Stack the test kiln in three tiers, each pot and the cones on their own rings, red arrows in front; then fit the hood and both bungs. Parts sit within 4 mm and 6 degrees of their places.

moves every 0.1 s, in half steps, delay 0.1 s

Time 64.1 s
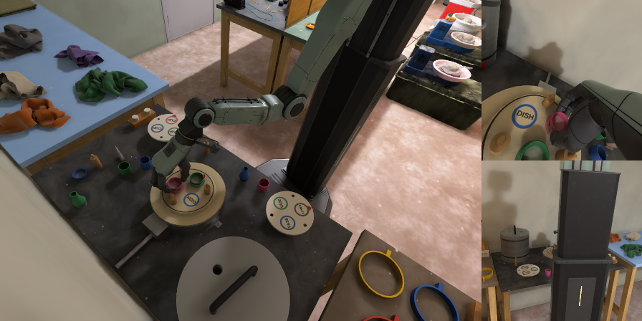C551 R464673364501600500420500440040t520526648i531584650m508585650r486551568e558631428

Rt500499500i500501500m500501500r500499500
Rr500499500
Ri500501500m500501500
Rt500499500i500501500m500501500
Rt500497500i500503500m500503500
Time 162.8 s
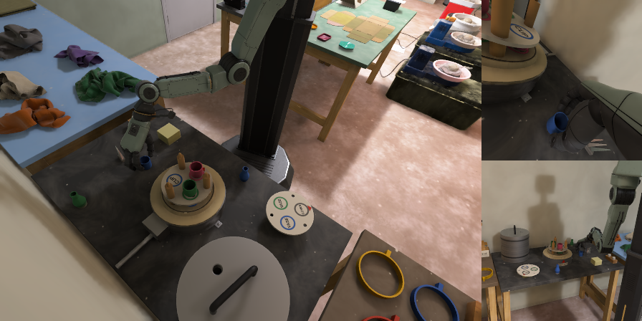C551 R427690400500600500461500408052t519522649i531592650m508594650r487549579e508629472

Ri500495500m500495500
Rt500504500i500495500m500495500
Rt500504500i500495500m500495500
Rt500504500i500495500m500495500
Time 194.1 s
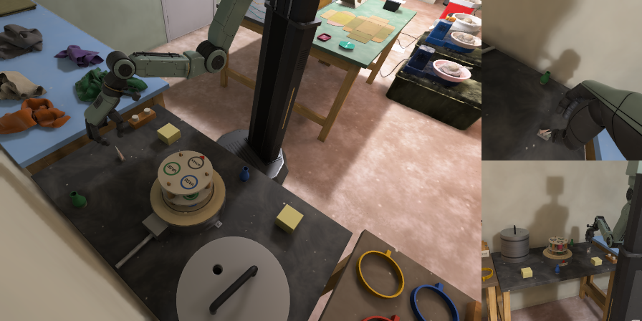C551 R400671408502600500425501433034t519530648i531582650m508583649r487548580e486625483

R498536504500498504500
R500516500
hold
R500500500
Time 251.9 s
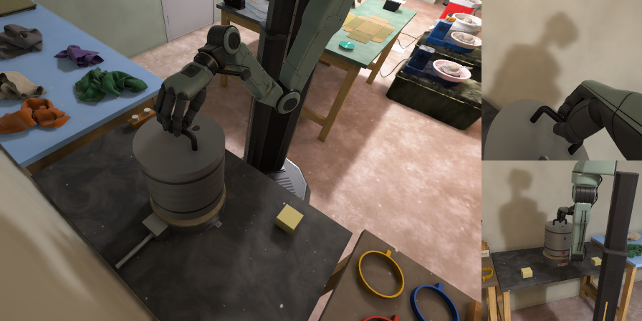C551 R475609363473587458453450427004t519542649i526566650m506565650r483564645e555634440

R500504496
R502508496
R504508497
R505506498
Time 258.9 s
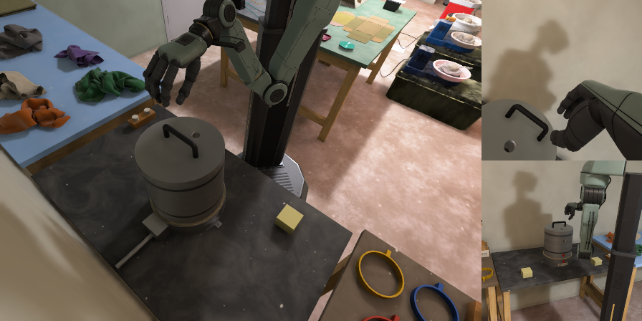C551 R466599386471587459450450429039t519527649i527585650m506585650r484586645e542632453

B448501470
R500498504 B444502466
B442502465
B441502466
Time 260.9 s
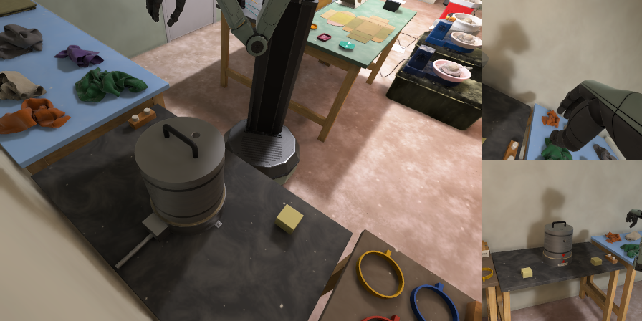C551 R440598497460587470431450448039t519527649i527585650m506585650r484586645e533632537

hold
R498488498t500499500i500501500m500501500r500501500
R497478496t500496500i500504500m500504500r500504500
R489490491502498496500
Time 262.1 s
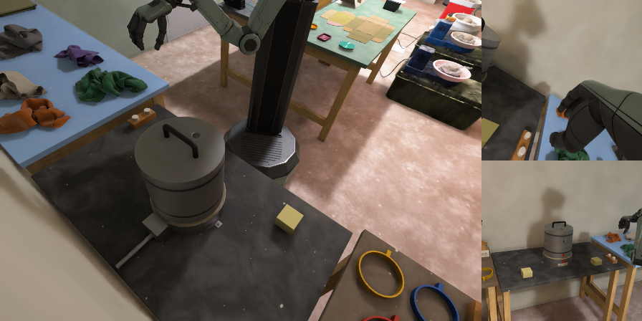C551 R423623481479596481430471434046t519524649i527589650m506589650r484589645e521627530

R451584454513492490500
R451584454511490489500
R453584456511490489500
R455578458511492489500
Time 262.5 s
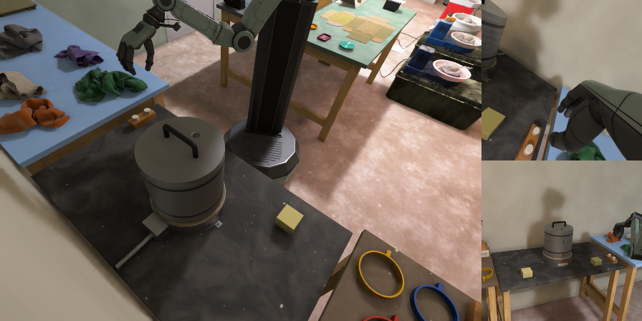C551 R413642471490599490433485427046t519524649i527589650m506589650r484589645e512621524

R458572461511494491500
R464570465509494493500
R469570470507494495500
R471572474507496495500
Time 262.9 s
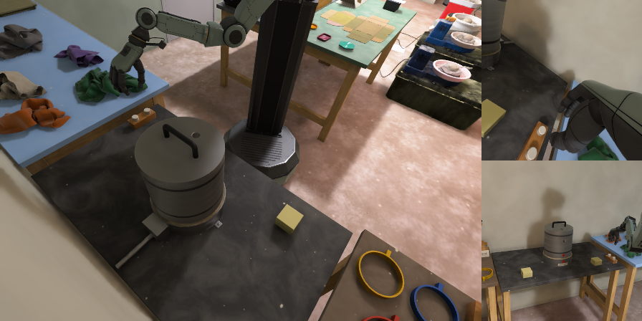C551 R405658463498600497437496423046t519524649i527589650m506589650r484589645e502614519

R476578479504498497500
R484580484502498498500
R493564493502498500500
R496540498
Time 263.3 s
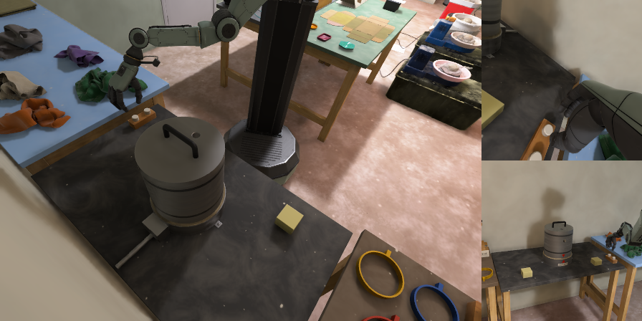C551 R401675460501600500438501421046t519524649i527589650m506589650r484589645e496607515

R500520500
hold
hold
hold
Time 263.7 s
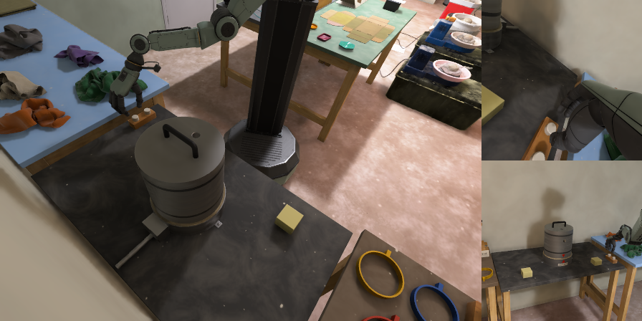C551 R401677460500600500438500421046t519524649i527589650m506589650r484589645e496607515

hold
R500512502t500504500i500496500m500496500r500496500
R500526504t501505499i500496499m500499499
R500538502t500502500m500499500r500499500
R500542500t500501500m500499500r500499500
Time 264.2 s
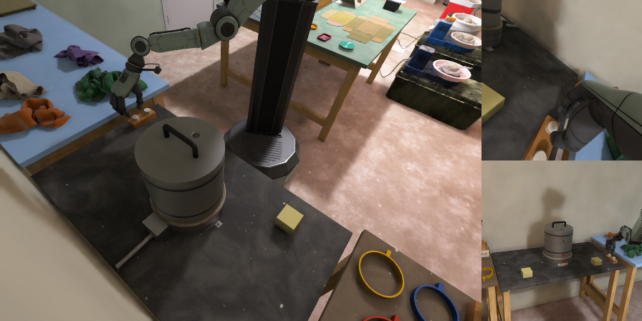C551 R401681460500600500438500421040t520527648i527585650m506587649r484586645e495606515

R500534500
R502522500r500498500
R500510500t500504500i500497500m500496500r500495500
R500504500m500495500r500495500
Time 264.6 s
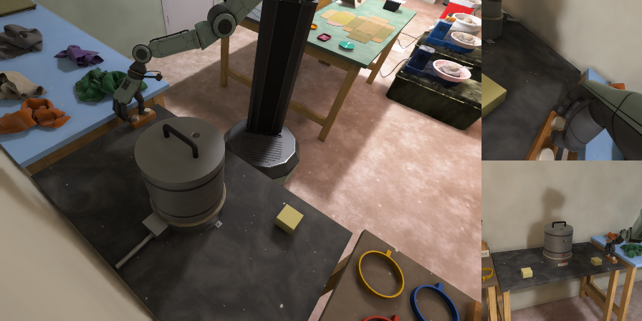C551 R402688460500600500438500421039t520527649i527585649m506585650r484585645e493604514

Rt500504500i500496500m500495500r500495500
Rt500504500i500497500m500495500r500495500
Rt500504500i500497500m500495500r500495500
Rt500504500i500497500m500495500r500495500
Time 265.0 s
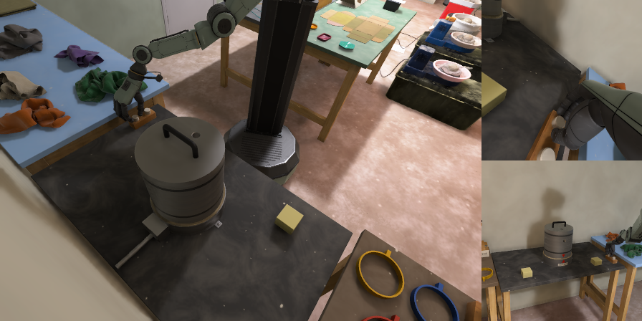C551 R401688460500600500438500421028t520533649i527580650m506579650r484578645e493603514

Rt500504500i500497500m500495500r500495500
Rt500504500i500496500m500495500r500495500
Rt500501500i500501500m499500500r500498500
Rt500505498i500499499m500500499
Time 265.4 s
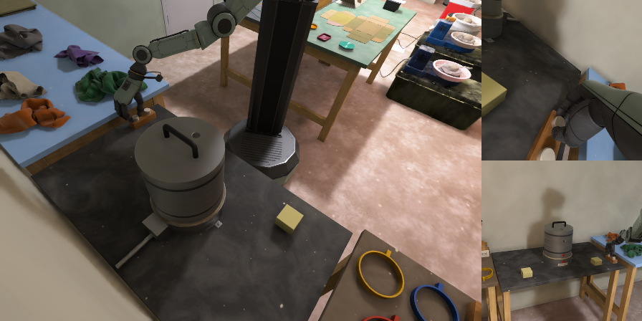C551 R401688460500600500438500421022t520535649i527577650m505574650r484571645e493603514

Rt500511497i500496499m500498499
Rt501512496i500494498m500496498
R500498500t501510497
R500482500i499493498m500495498
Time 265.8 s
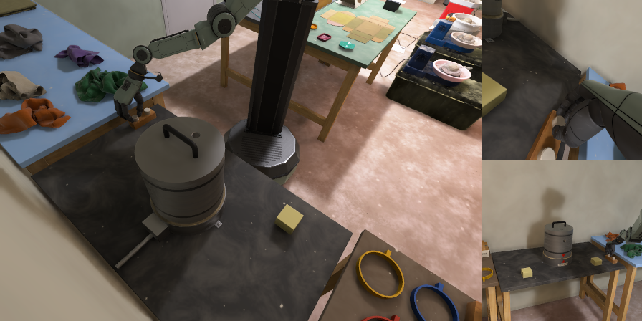C551 R401688460500600500438500421020t520538648i528578649m505575650r484572646e493603514

R500462500t500510498
R502438498
R504420497500502500500
R505406489500504500500
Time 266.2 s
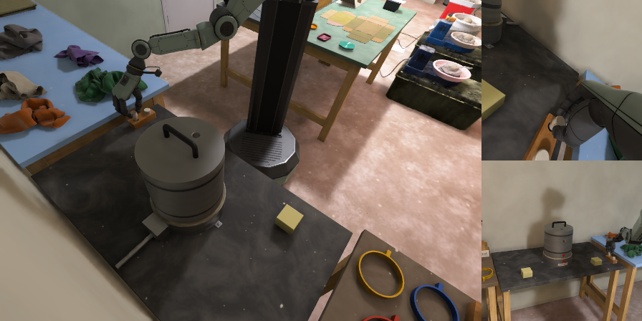C551 R402678460500600500438500422020t520537648i527578649m505574650r484572646e497608515

R511402479500506498500
R516402468500512498500
R523408456500516498500
R531416445500518500500
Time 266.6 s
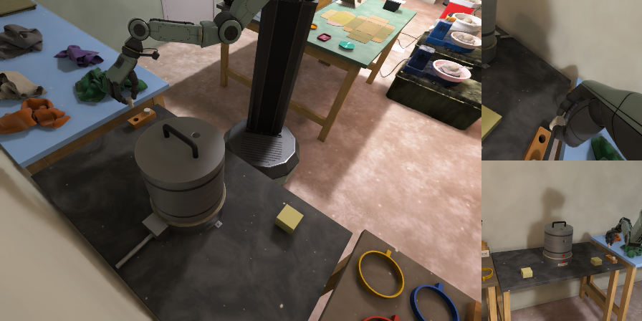C551 R404656455500600500432500426020t520537648i527578649m505574650r484572646e500610512

R538422438502520500500
R543434431502524498500
R544442423500528498500
R548448421500528500500
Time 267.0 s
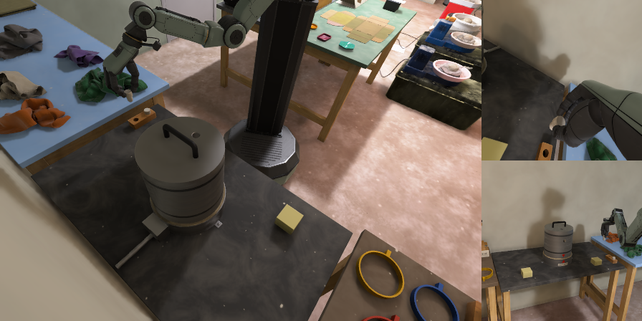C551 R413640440500600500421500439020t520537648i527578649m505574650r484572646e505609502

R552452422500528500500
R556452422500528500500
R557452424500528500500
R559454427500530500500
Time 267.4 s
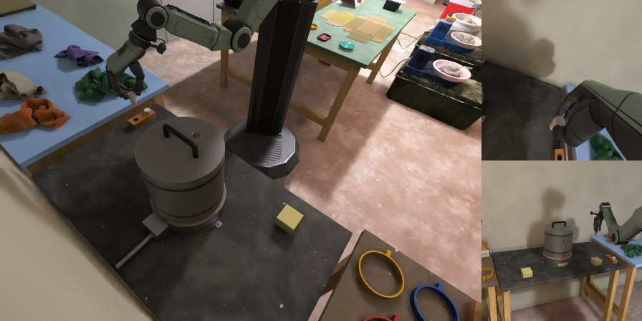C551 R425629423500600500409500458020t520537648i527578649m505574650r484572646e510606490

R561452429500530500500
R563454431502528498500
R566452433502528498500
R568452436500530500500
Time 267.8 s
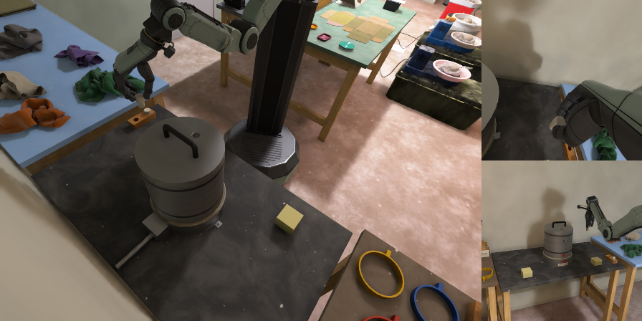C551 R438619407500600500402500481020t520537648i527578649m505574650r484572646e516599476

R570454438500530500500
R574454440502528500500
R575452443500528500500t499510497
R575452445500528500500
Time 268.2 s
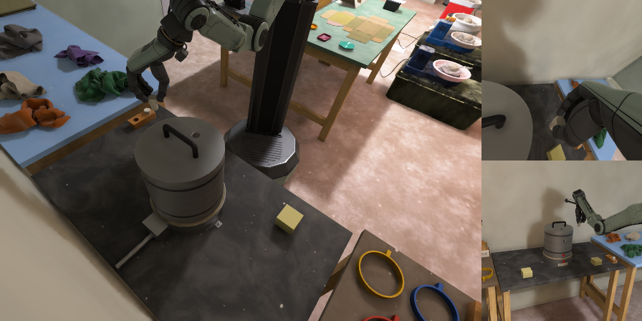C551 R455608393500600500400500504020t520537648i527578649m505574650r484572646e524588462

R577454447500528500500
R577458449500528498500
R574464453500526498500
R563482461502522500500
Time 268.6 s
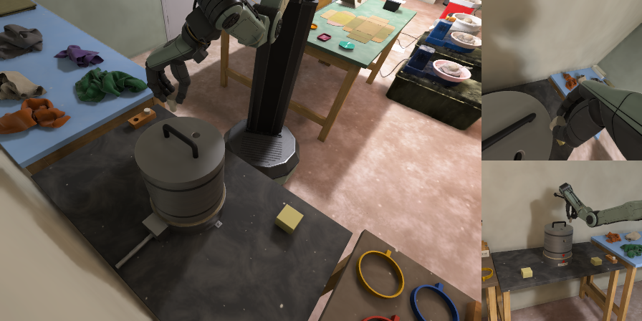C551 R472598381500600500403500526020t519537648i527577649m505574650r484572646e532573450

R552504468500518500500
R537532476500514498500
R524552485500510498500
R513550492
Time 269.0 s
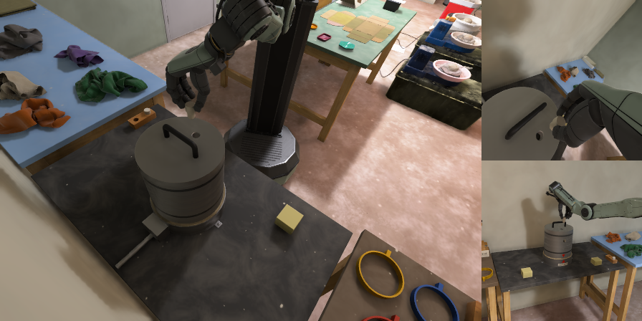C551 R482602375500600500408500538020t519537648i527577649m505574650r484572646e537567446

R504538497
R500520500
hold
hold
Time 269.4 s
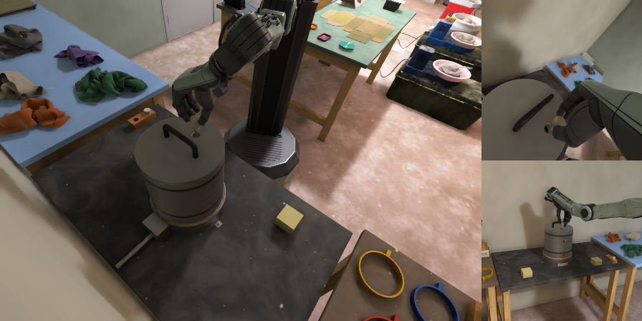C551 R483609374500600500408500539020t519537648i527577649m505574650r484572646e537569447

hold
hold
R498512498
R498524496
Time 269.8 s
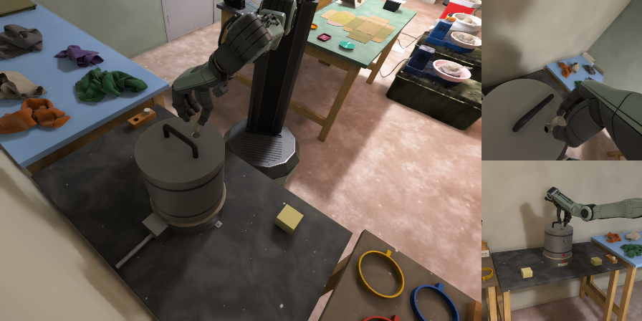C551 R483610374500600500408500539020t519537648i527577649m505574650r484572646e537569447

R498530496
R498530498
R500526500
R500520500
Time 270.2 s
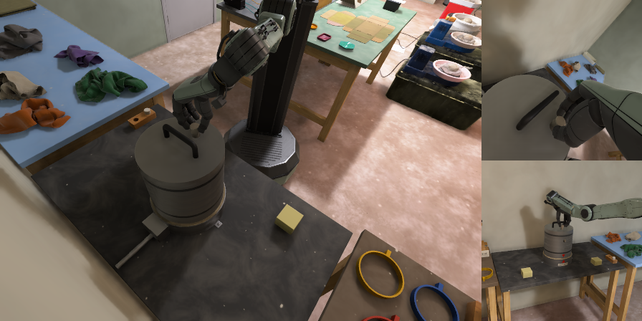C551 R483616374500600500408500539020t519537648i527577649m505574650r484572646e537570447

R500516500
R500512500t500508498i500496499m501497499
R500506500t500503500i500499500m500499500
R500502500t500499500i500501500m500501500
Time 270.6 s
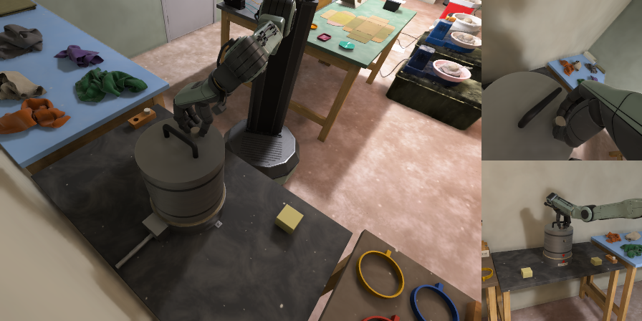C551 R483619374501600500408500539021t519536648i527578649m505575650r484572646e537570447

Rr500501500
R500500500i500501500m500501500r500502500
Rt500499500i500501500m500501500r500502500
Rt500497500i500503500m500503500r500504500
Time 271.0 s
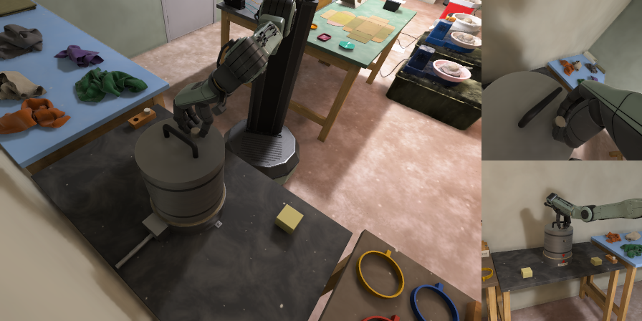C551 R483619373500600500408500539024t519535648i527579649m505576650r484573646e537570447

Rt500492500i500507500m500509500r500508500
Rm500508500r500511500
Rt501496500
Ri500500501
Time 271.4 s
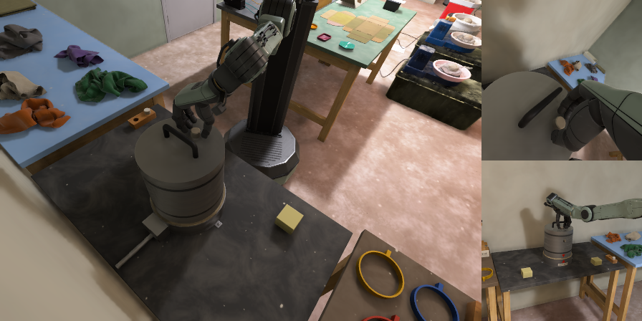C551 R483619373500600500408500539039t519528648i527586649m505585650r484584646e537570447

R500498500t501498500i500500501m500501500r500502500
R500482502t500496500i500503500m501504500r500504500
R498464504
R493452511500496502500
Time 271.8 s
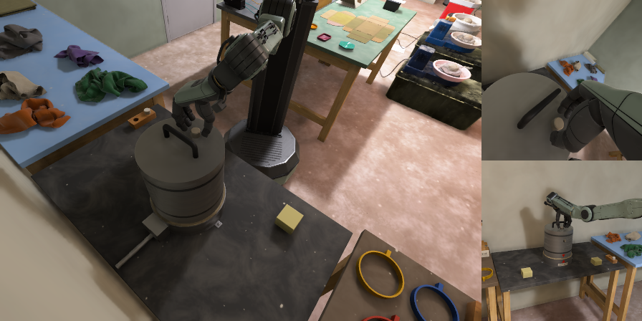C551 R483615374500600500408500539045t519525648i527588650m505588650r484588646e537570447

R485446520500490500500
R476462531500484500500
R469482543500480500500
R463506554502476500500
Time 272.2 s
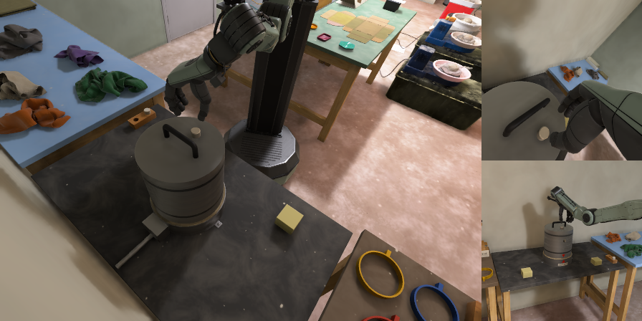C551 R478607380500600499404500529046t519524648i527589650m506589650r484589646e535580452

R457520559502474500500
R452530567500472500500
R447536574500468500500
R444540578500464500500
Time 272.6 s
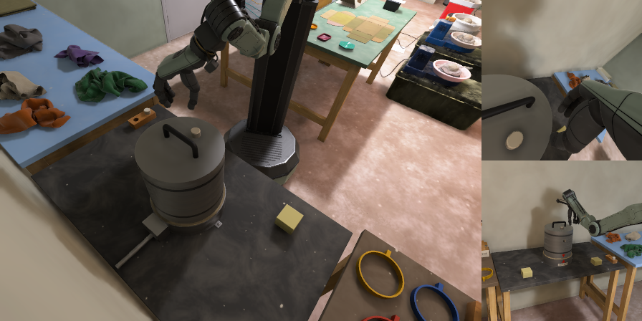C551 R467613395500600500400500506046t519524648i527589650m506589650r484589646e530597466

R444540578500464500500
R444540578500466500500
R444540578500466500500
R444540578500464500500
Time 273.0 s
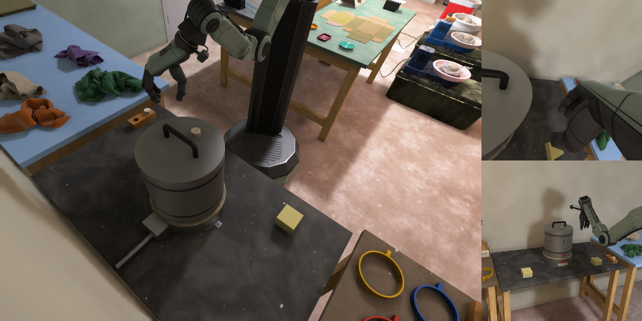C551 R455622413500600500402500478046t519524648i527589650m506589650r484589646e525611483

R444540578500466500500
R444540578500466500500
R444540578500466500500
R444540580500466500500
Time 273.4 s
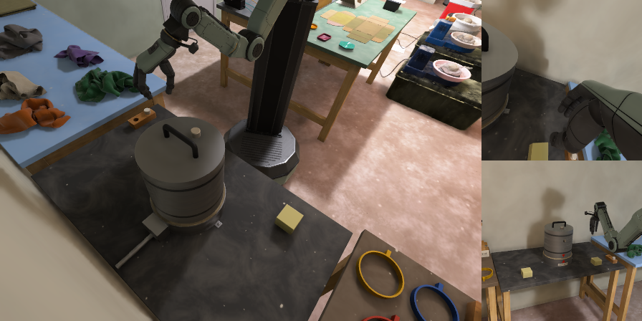C551 R442631430500600500412500453046t519524648i527589650m506589650r484589646e520618499

R444538578500464500500
R444538578500464500500
R444538578500466500500
R444540578500466500500
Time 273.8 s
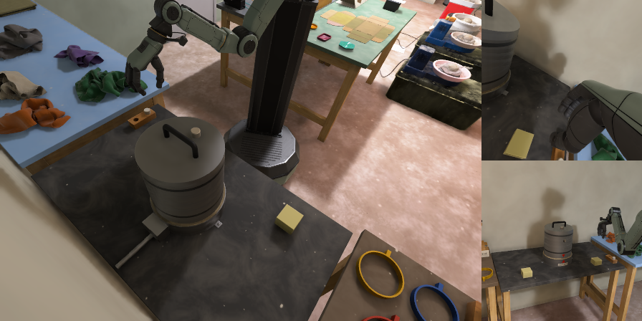C551 R429639448500600500428500430046t519524648i527589650m506589650r484589646e514619511

R444542578500466500500
R447548574500468500500
R451558569500470500500
R459572557500474502500
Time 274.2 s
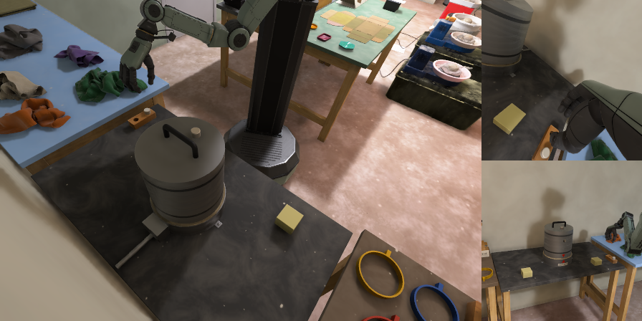C551 R418651464501600500448500414046t519524648i527589650m506589650r484589646e506617520

R466582546500478502500
R476586533500484500500
R485586520500492500500
R493572509500496502500
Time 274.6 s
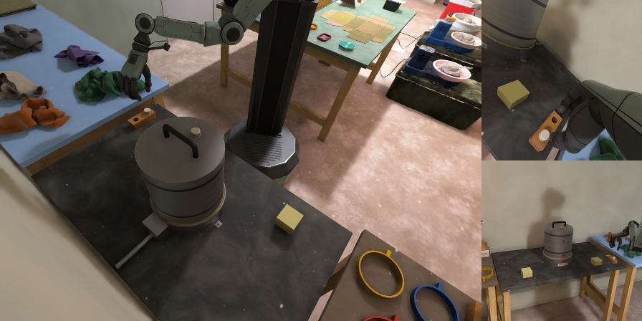C551 R412670472501600500460500408046t519524648i527589650m506589650r484589646e502614523

R500550504
R502526502
R502510500
hold
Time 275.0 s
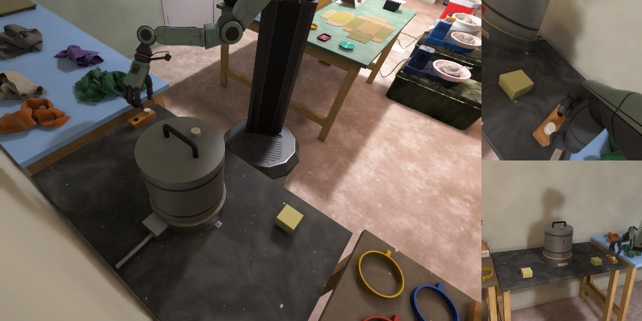C551 R411677473500600500460500408046t519524648i527589650m506589650r484589646e502614524

hold
hold
hold
R500512500t500503500i500497500m500496500r500497500
R500526500i500499500m500499500
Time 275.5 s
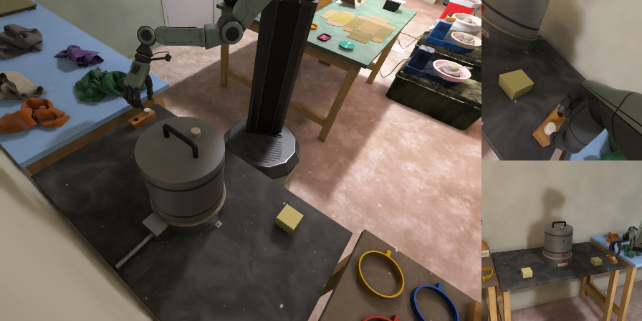C551 R411678473500600500460500408045t519524648i527588650m506588650r484588646e502614524

R500536500t501507499i500497499m500498499
R500542500t500501500i500498500m500499500
R500536500t500502500
R500522500t500498501i500501501r500498500
